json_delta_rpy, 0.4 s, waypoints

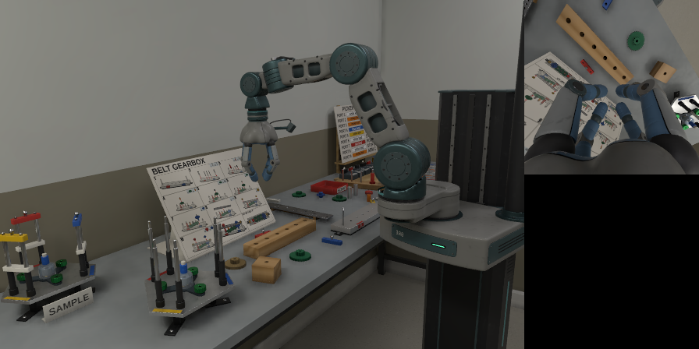R 373 -360 233, 0 0 -100, 97 24 0, 28, tips 0 -23 157, 23 0 157, 0 24 157, -23 0 158. Base. Camera 1054 599 492, -57 -79 -22, -81 59 -4

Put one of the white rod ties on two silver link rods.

{"arm": {"position": {"x": -1.2, "y": -1.6, "z": 0.0}, "rotation": {"roll": 0.1, "pitch": 0.0, "yaw": 0.0}, "thumb": {"thumb_x": 0.0, "thumb_y": -0.7, "thumb_z": 0.2}, "index": {"index_x": -0.2, "index_y": 0.0, "index_z": 0.7}, "middle": {"middle_x": 0.0, "middle_y": 0.9, "middle_z": 0.1}, "ring": {"ring_x": -0.2, "ring_y": 0.0, "ring_z": 0.0}}, "base": {"forward": 63.4, "left": -7.2, "turn_left": -13.5}}
